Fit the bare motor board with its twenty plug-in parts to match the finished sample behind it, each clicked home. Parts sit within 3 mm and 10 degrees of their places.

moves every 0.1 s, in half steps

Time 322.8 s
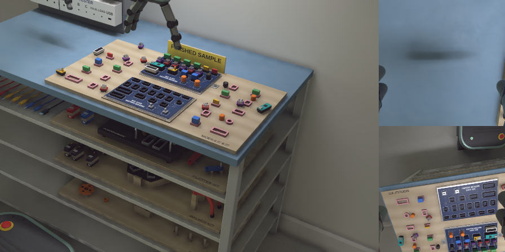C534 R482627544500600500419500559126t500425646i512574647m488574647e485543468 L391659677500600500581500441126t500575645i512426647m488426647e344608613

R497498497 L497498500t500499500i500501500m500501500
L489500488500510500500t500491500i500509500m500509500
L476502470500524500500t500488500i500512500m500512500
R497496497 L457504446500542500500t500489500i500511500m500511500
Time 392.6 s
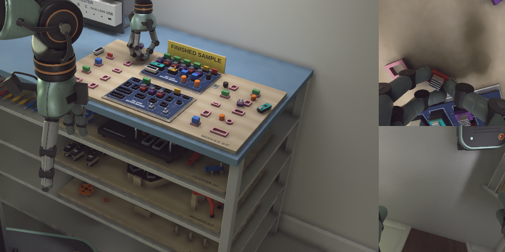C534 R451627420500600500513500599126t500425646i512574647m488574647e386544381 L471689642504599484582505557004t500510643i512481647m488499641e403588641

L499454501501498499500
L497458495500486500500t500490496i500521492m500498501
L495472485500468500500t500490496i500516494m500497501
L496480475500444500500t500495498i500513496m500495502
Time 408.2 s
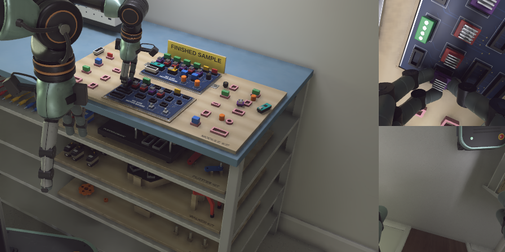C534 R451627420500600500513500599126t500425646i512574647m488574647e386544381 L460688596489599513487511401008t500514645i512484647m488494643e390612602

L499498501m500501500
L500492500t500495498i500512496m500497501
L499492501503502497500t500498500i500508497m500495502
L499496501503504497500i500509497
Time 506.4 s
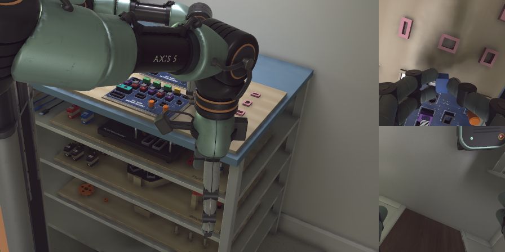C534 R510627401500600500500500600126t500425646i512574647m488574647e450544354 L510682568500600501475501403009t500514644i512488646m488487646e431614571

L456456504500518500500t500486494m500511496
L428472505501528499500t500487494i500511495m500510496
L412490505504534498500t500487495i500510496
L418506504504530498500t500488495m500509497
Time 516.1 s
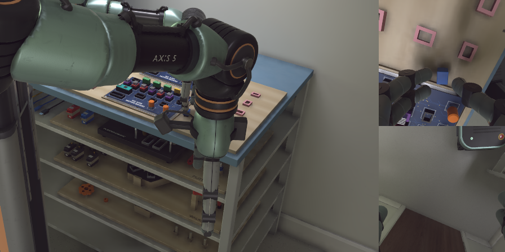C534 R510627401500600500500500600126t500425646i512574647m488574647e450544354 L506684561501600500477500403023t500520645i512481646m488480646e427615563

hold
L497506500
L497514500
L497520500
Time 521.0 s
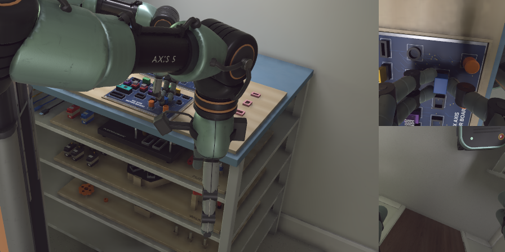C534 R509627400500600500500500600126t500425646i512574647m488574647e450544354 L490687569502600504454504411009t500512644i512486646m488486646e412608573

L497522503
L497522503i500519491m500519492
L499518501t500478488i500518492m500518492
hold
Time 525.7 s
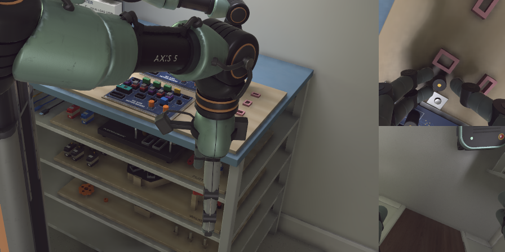C534 R510627401500600500500500600126t500425646i512574647m488574647e450544354 L538690605500600500500500400019t500518645i512482647m488483646e464607588

hold
hold
hold
Lt500496500i500506499m500504500
hold
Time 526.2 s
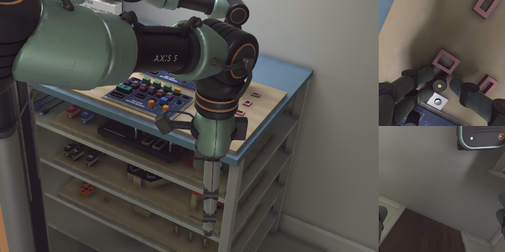C534 R510627401500600500500500600126t500425646i512574647m488574647e450544354 L537691605500600500500500400015t500517645i512485647m488484646e464607588

Lt500496501i500505500
Lt500498500i500502500m500501500
Lt500490496i500507498m500507498
Lt500484492i500512495m500512495
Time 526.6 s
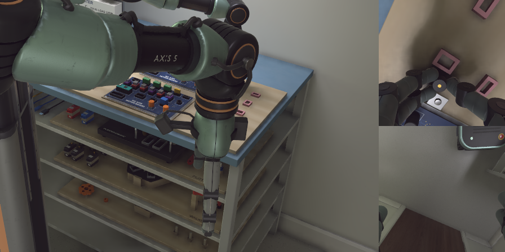C534 R510627401500600500500500600126t500425646i512574647m488574647e450544354 L537691605500600500500500400007t500512645i512489646m488487646e464607588

L499492501
L497484500t500489495m500511496
L497468500t500492497i500507497m500509497
L496454496t500494498i500503499
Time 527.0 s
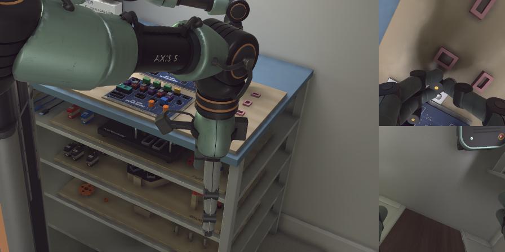C534 R510627401500600500500500600126t500425646i512574647m488574647e450544354 L537686605500600500500500400001t500509643i512493644m488488646e462607589

L481452485501506499500t500495498m500507497
L464460471501514499500t500495498i500501500
L438474450501524501500t500496499i500500501m500506498
L420484433503532500500t500497499i500499501m500506498
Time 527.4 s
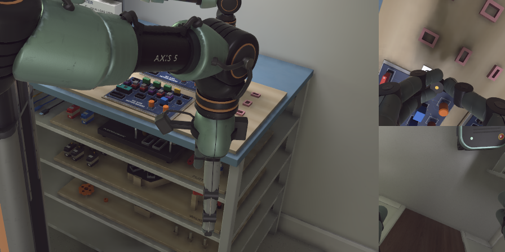C534 R510627401500600500500500600126t500425646i512574647m488574647e450544354 L529679597500600502488502401003t500510644i512493645m488487646e453607592

L405494420503538500500t500498499m500506498
L401498416503540500500t500499500i500497501m500505498
L404502419503538500500t500500501i500496501m500505498
L411506425503536500500i500494501m500504498
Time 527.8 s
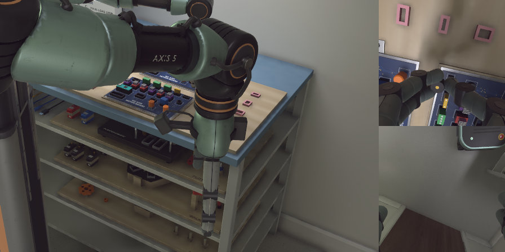C534 R509627401500600500500500600126t500425646i512574647m488574647e450544354 L510679580502600504462505408005t500511645i512494645m488486647e432609586

L429510439501530499500t500501500i500493502
L450516457500520500500m500504499
L472524477500510500500t500501500m500504499
L490526493500504500500t500499499i500497501
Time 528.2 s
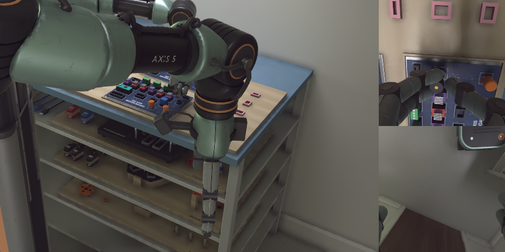C534 R509627400500600500500500600126t500425646i512574647m488574647e450544354 L501683573503600505450506413006t500512645i512493645m488484647e421610577

L499524501t500501500i500495502m500504499
L500516503t500501501i500494503m500505500
Li500493503m500506499
Li500492503m500507499
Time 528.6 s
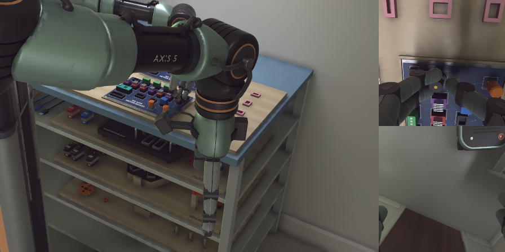C534 R510627401500600500500500600126t500425646i512574647m488574647e450544354 L501686573503600505450505414008t500513646i512492645m488483648e422611575

L497500500i500492503m500508498
Li500491503m500509497
Li500491503m500510497
Li500490503m500510496
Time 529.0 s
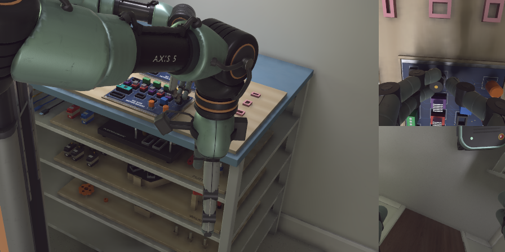C534 R510627401500600500500500600126t500425646i512574647m488574647e450544354 L501686573503600505450505414008t500513646i512491646m488485648e422611575

Li500490503m500511496
Li500489503
Lm500511496
L499498501i500490503m500510496
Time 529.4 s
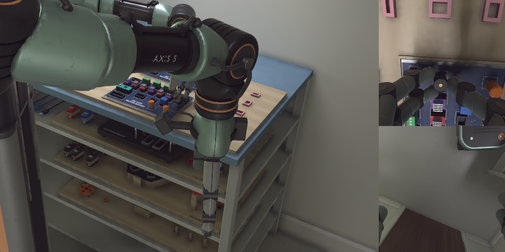C534 R510627401500600500500500600126t500425646i512574647m488574647e450544354 L501686573503600505450505414012t500515646i512482648m488490646e422611575

Li500501499
Lt500497499i500506498
Lm500505497
L499500501501500501500t500496498i500504499m500504498
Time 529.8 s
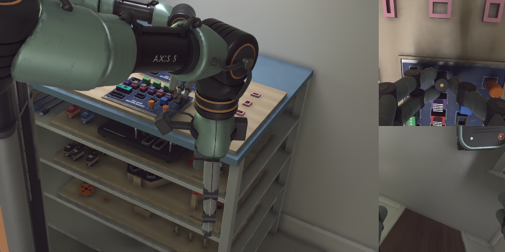C534 R510627401500600500500500600126t500425646i512574647m488574647e450544354 L501686573503600505450505414010t500515647i512486647m488491646e422611575

L499500499506500508500
L498502496511498515500t500496498m500503499
L497504497508498512500t500496498i500501500
L497506500t500495498m500503499
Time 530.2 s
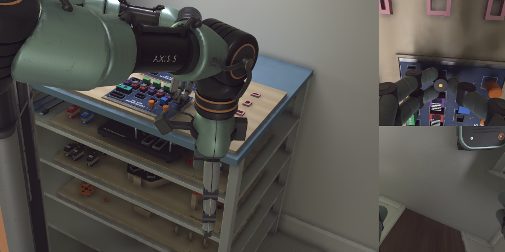C534 R510627400500600500500500600126t500425646i512574647m488574647e450544354 L501687572495599510450506413009t500514645i512487647m488490646e425613570

L495508503501500501500m500503499
Lm500503499
L499504501m500503499
Lm500503499
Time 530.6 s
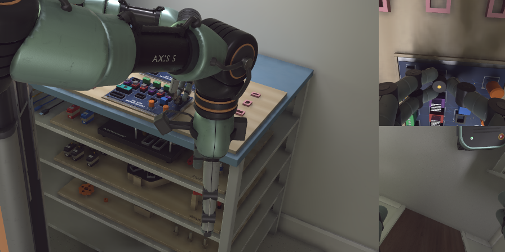C534 R509627400500600500500500600126t500425646i512574647m488574647e450544354 L500687572495599510450506414008t500513645i512487647m488489646e426614570

Li500502499
Lm500502499
Lt500501499i500498499m500498499
Lt500504500i500494500m500495500
L500504500t500505500i500494500m500494500
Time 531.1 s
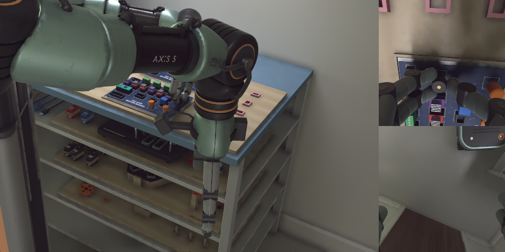C534 R510627400500600500500500600126t500425646i512574647m488574647e450544354 L500687572495599510450506414011t500514644i512485646m488487646e426614570

Lt500505501i500495500m500494500
Li500498500m500497501
L499498504
L500496506i500501500
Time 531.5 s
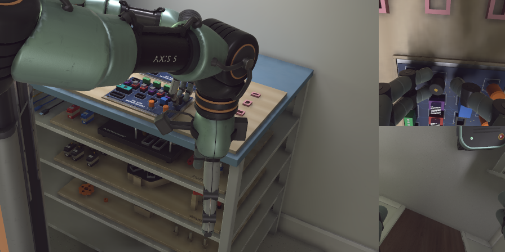C534 R510627400500600500500500600126t500425646i512574647m488574647e450544354 L501688572495599510450506414020t500519645i512481646m488482647e426614569

L500486506
L500476506
L501476514498500490500
L504482522496500480500
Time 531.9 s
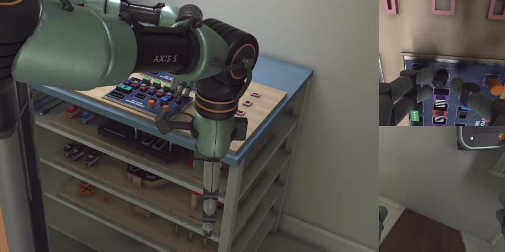C534 R510627400500600500500500600126t500425646i512574647m488574647e450544354 L502684574497599510450507413020t500519645i512482646m488482647e425613573

L506490524499500480500
L507496519502500489500
L505504512
L502512504
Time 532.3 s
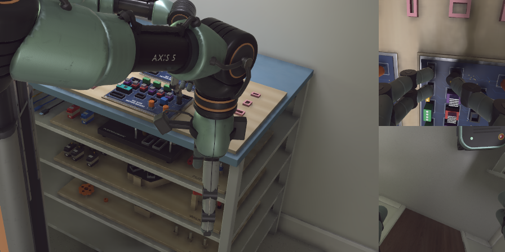C534 R509627401500600500500500600126t500425646i512574647m488574647e450544354 L503683577506599510451512414020t500519645i512482646m488482647e422610578

L499522499
L496532499
L495530503
hold
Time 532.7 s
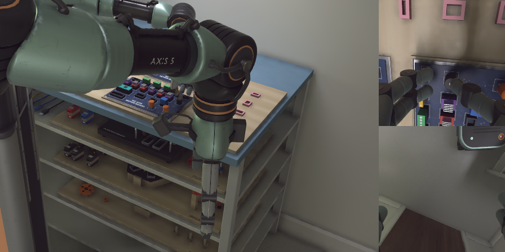C534 R509627400500600501500499600126t500425646i512574647m488574647e450544354 L503685575507599509451511413019t500518644i512482646m488482647e422611576

Lt500501502
L498520511t500502503
L498518511t500506503i500496500m500496500
L497506506503500500500t500508504
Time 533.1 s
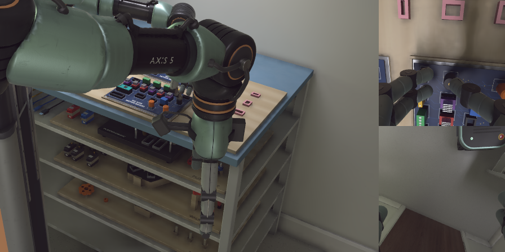C534 R509627400500600500500500600126t500425646i512574647m488574647e450544354 L503685575506599509451511413019t500518644i512482646m488481647e422611576

L500490503500498500500t500509504
L513474509499490501500t500509503
L532462521496478502500t500507502
L559456539492462503500t500499499
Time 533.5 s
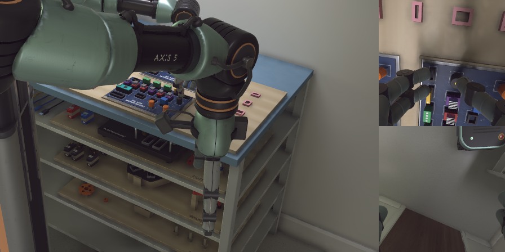C534 R510627401500600500500500600126t500425646i512574647m488574647e451544354 L506681578505600508457509410031t500527647i512478646m488478647e425610580

L574456553489452506500t500497498
L572458551489454506500
L556466539490464505500t500498499
L528480523494480500500
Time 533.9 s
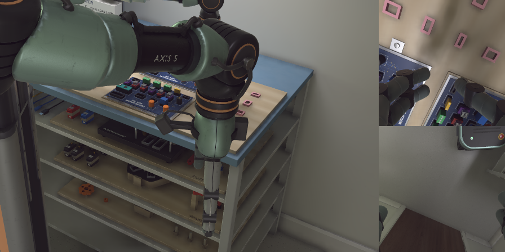C534 R510627401500600500500500600126t500425646i512574647m488574647e450544354 L520673587500600501486501401029t500524646i512478646m488478647e440608591

L507490507
L497496500
hold
hold
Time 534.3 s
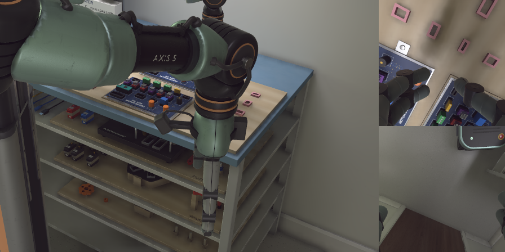C534 R509627401500600500500500600126t500425646i512574647m488574647e450544354 L521672588501600500489500401028t500523646i512478646m488478647e441607593

hold
hold
L500500500
hold
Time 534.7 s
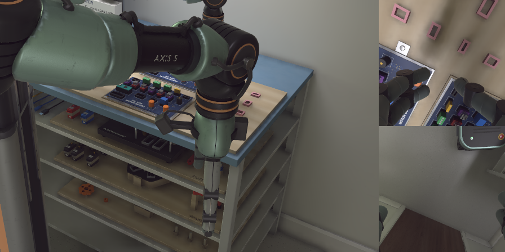C534 R510627401500600500500500600126t500425646i512574647m488574647e450544354 L521672588500600500489500401028t500523646i512478646m488478647e441607592

L497500500
hold
hold
B497500504
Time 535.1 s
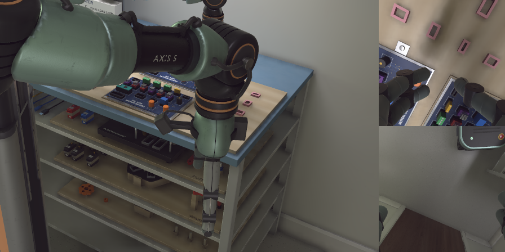C534 R510627401500600500500500600126t500425646i512574647m488574647e450544354 L521672588501600500489500401028t500523646i512478646m488478647e441607592

B487498516
B472496534
B458493551
B449492561
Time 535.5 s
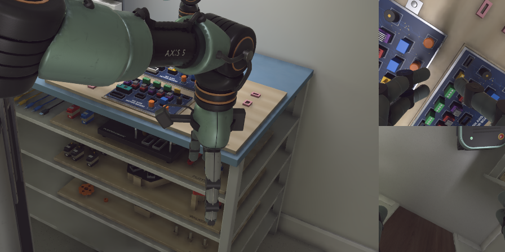C534 R508627409499600500490500599126t500425646i512574647m488574647e453544355 L499672595500600500500500400028t500523646i512478646m488478647e423607592

B447491563
L497498500500500500500 B453492557
B463494546
B477496530
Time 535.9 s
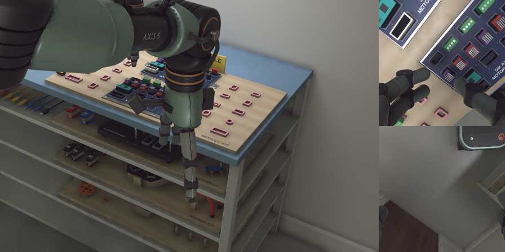C534 R499626417500600500475500597126t500425646i512574647m488574647e455544357 L463672601501600500515500401028t500523646i512478646m488478647e389607586

hold
hold
hold
L499500501
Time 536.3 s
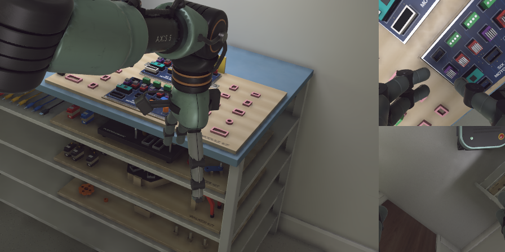C534 R502627418500600500474500597126t500425646i512574647m488574647e456544357 L463673601500600500516500401028t500523646i512478646m488478647e385608585

hold
hold
hold
hold
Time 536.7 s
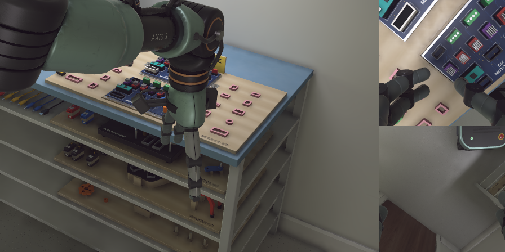C534 R500627418500600500474500597126t500425646i512574647m488574647e456544357 L462672601500600500516500401028t500523646i512478646m488478647e385607585

hold
hold
L477506511500512500500t500496500i500503500m500503500
L447512523500526500500t500496499i500502500m500503499
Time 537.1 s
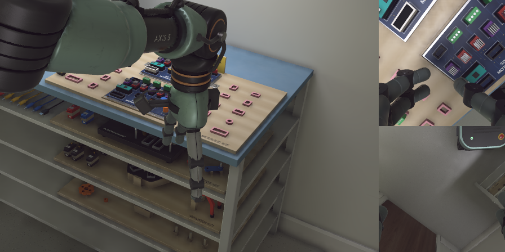C534 R501627418500600500474500597126t500425646i512574647m488574647e456544357 L460673603500600500510500401025t500522646i512479646m488479647e384607585

L412522542500544500500t500489496i500508498m500509497
L392528551499556499500t500497499i500502499m500503499
L380530559499564499500t500493498i500506499m500506499
L384526557500564500500t500504502i500498501m500497501
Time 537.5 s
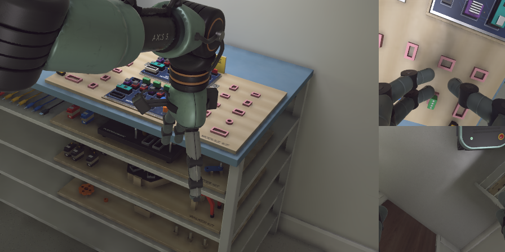C534 R500627418500600500474500597126t500425646i512574647m488574647e456544357 L438679613500600500471500404013t500515643i512484645m488485645e368592598

L405524546500552500500m500497501
L432526531500536500500t500505502
L464524516500520500500m500498501
L486520506
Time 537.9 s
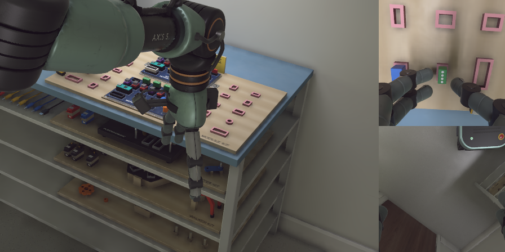C534 R501627418500600500474500597126t500425646i512574647m488574647e456544357 L427684618500600500450500413020t500519645i512482646m488481646e362581604

L497512500
hold
hold
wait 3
L499496499
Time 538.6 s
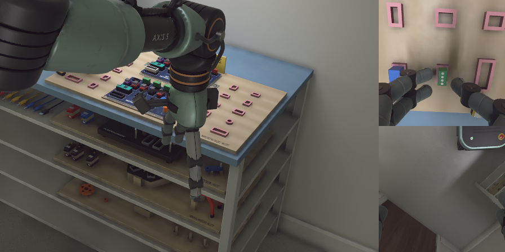C534 R501627418500600500474500597126t500425646i512574647m488574647e456544357 L426685618500600500450500413021t500519645i512482646m488481647e362583602

L497496497
hold
hold
hold
L500506500
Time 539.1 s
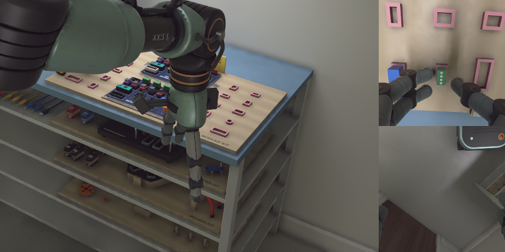C534 R501627418500600500474500597126t500425646i512574647m488574647e456544357 L426685618500600500450500413021t500519645i512482646m488481647e362583603

L500512500
L500518500
L497518500
L497516500
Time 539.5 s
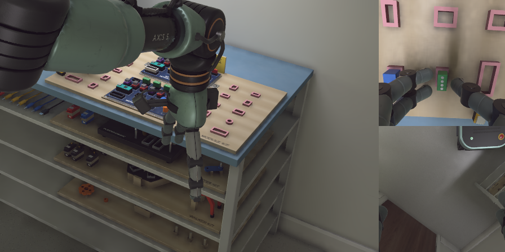C534 R501627418500600500474500597126t500425646i512574647m488574647e456544357 L426689618500600500450500413021t500519645i512482646m488481647e362586600

L499510499
L500504500
hold
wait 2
Lt500495500i500504500m500505500
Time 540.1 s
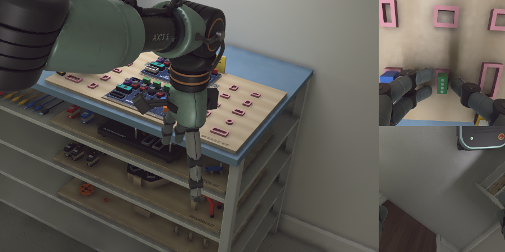C534 R501627418500600500474500597126t500425646i512574647m488574647e456544357 L427690618500600500450500413021t500519645i512482646m488481647e363588599

L497498497500502500500
Lt500495500i500504500m500505500
L497500500500500500500t500495500i500504500m500505500
Lt500496500i500504500m500505500
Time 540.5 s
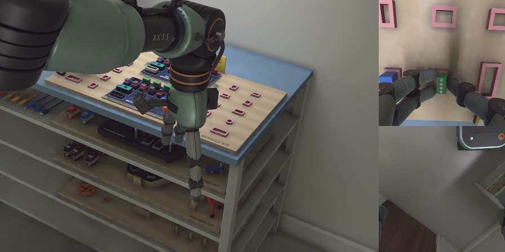C534 R501627418500600500474500597126t500425646i512574647m488574647e456544357 L426690618500600500449500414011t500514646i512486646m488486647e363588598

L499498499499498499500t500499500i500504500
L499492499t500494498i500503499m500504498
L499486499500500500500t500484492i500511495m500512494
L497470500t500477487i500516492m500517491
